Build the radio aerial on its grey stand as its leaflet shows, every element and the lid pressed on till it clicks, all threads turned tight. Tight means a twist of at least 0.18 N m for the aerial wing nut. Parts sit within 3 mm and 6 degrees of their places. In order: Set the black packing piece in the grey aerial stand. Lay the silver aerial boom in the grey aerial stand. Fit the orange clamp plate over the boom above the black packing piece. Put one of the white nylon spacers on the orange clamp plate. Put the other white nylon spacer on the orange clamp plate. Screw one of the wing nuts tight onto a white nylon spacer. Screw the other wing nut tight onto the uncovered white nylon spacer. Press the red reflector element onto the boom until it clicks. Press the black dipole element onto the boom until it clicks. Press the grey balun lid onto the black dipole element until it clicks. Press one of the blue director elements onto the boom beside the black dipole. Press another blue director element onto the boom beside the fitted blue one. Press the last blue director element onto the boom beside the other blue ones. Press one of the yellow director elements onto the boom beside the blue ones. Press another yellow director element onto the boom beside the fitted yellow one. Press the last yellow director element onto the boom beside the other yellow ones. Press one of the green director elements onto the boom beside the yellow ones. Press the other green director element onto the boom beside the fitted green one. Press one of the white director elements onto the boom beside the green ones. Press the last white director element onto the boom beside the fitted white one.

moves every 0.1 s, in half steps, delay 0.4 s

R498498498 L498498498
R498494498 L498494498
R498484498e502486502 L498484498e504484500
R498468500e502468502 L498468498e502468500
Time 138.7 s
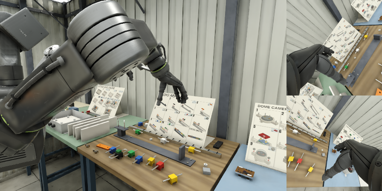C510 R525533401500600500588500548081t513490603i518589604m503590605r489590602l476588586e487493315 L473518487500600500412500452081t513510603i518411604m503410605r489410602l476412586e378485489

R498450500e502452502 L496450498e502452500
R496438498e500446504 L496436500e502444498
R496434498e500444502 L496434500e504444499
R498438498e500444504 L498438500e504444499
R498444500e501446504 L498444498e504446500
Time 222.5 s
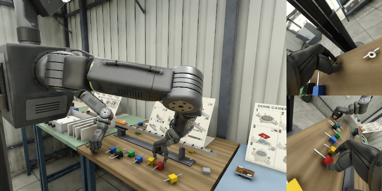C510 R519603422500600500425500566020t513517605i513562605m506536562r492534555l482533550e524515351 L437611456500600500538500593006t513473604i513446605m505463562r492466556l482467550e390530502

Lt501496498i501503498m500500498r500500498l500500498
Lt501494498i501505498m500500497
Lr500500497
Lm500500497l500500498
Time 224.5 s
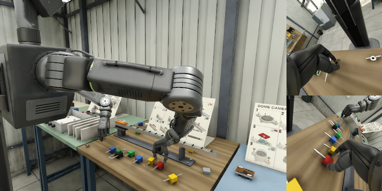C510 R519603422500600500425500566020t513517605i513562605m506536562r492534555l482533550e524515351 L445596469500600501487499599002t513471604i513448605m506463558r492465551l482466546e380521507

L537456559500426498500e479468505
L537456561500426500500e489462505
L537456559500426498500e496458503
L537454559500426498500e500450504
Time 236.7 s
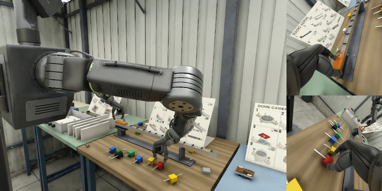C510 R519603422500600500425500566020t513517605i513562605m506536562r492534555l482533550e524515351 L462582509500600500401500485021t513487605i513442604m506464562r492466555l482467550e373502509

L506504468i499493501
L501502478i500494500
Li500496500
Li501498500
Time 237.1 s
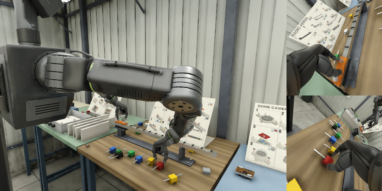C510 R519603422500600500425500566020t513517605i513562605m506536562r492534555l482533550e524515351 L467582507500600500401500485023t513486605i512439605m506464562r492466555l482467550e377503509

hold
Li502501500
L495498493i502502500
L492498485
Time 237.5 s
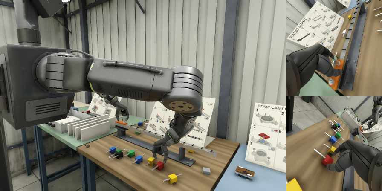C510 R519603422500600500425500566020t513517605i513562605m506536562r492534555l482533550e524515351 L467583505500600500401500485026t513486605i511432605m506464562r492466555l482467550e378504509

L488498480i501503500
L482500480
L478500485i501504500
L475500489i501505500
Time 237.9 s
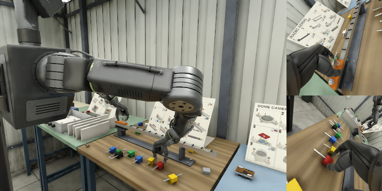C510 R519603422500600500425500566020t513517605i513562605m506536562r492534555l482533550e524515351 L467582504500600500401500485026t513486605i512432605m506464562r492466555l482467550e377504509

L477498493i501507500
Li502510500
Li502512500
Li502514499
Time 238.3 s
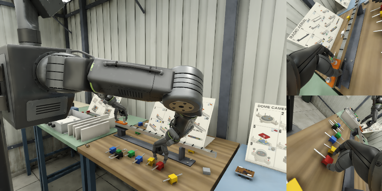C510 R519603422500600500425500566020t513517605i513562605m506536562r492534555l482533550e524515350 L465582502500600500401501485027t513487605i512429605m506464562r492466555l482467550e375505509

Li501516499
Li501517498
Li501518498
Li502519498
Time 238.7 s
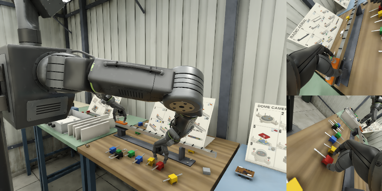C510 R519603422500600500425500566020t513517605i513562605m506536562r492534555l482533550e524515350 L463582502500600500401501485028t513487605i513428606m506464562r492466555l482467550e373505509

Li502519498
Li502520497
hold
Li502520497
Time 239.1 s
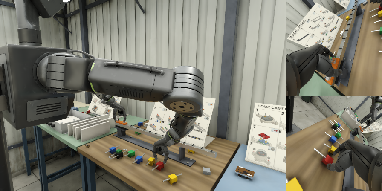C510 R519603422500600500425500566020t513517605i513562605m506536562r492534555l482533550e524515350 L464582502500600500401500485027t513487605i512430605m506464562r492466555l482467550e373505509

L490500499i502520496
Li502521496
L486500500
Li503521496
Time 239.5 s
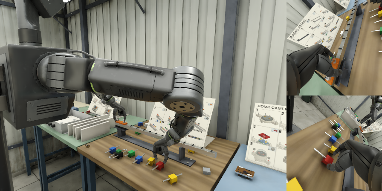C510 R519603422500600500425500566020t513517605i513562605m506536562r492534555l482533550e524515350 L464582502500600500401500485026t513487605i512432605m506464562r492466555l482467550e373505509

L484500500
L486500500
Li502522495
hold
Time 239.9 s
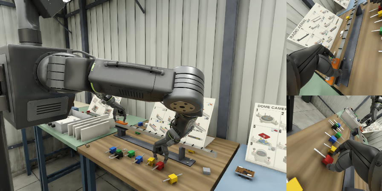C510 R519603422500600500425500566020t513517605i513562605m506536562r492534555l482533550e524515350 L463582502500600500401500485025t513486605i513433605m506464562r492466555l482467550e373505509

Li501523495
hold
L486500502i501523495e502492500
L483500504
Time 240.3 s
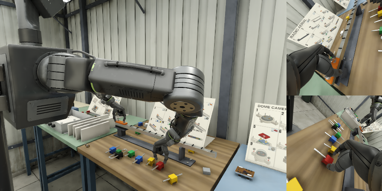C510 R519603422500600500425500566020t513517605i513562605m506536562r492534555l482533550e524515350 L463582502501600500401501485025t513486605i514433605m506464562r492466555l482467550e372505509

Li502524495
hold
L485500504
Li502525494
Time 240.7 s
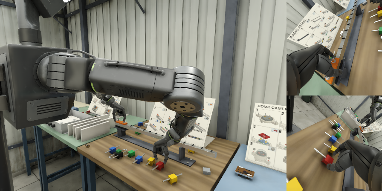C510 R519603421500600500425500566020t513517605i513562605m506536562r492534555l482533550e524514351 L463582502501600500401501485025t513486605i513434605m506464562r492466555l482467550e372504509

hold
hold
Li503525494
L490500503t500499499i501512498
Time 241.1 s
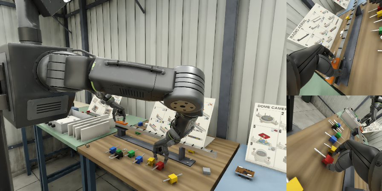C510 R519603421500600500425500566020t513517605i513562605m506536562r492534555l482533550e524514351 L463582502501600500401501486025t513486605i513434606m506464562r492466555l482467550e372504509

L498500500t501487497i502516497m500500499r500500499l500500499
L507500495t502473492i503528492m500500498r500500498l500500498
L513498494t504461483i505541482m500500497r500500497
L511492495t499508502i499500500m500500499r500500499l501500500
L506474499i497486504m500500502r500500502l500500502
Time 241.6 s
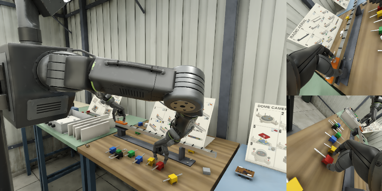C510 R519603422500600500425500566020t513517605i513562605m506536562r492534555l482533550e524514351 L463582502501600500401501485022t513484604i513434605m506464562r492466555l482467550e373504509

L498462498500506500500r500500502
L487464492500520500500i498489502
L472480482500538500500
L459502475500554500500i500499500e472490500
